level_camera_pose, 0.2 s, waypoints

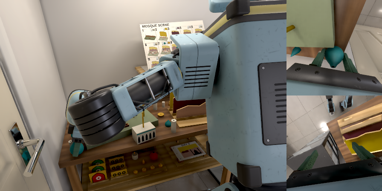R 497 234 858, 0 100 0, -100 0 -6, 110. L -304 486 568, -34 94 -7, 20 0 -98, 54. Base. Camera 513, -2 41 91, 100 5 0
R624559464500600500400500494110 L424621392466594493520500402054 B500500500

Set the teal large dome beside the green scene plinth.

R624558464 L423623392466594493520500402044
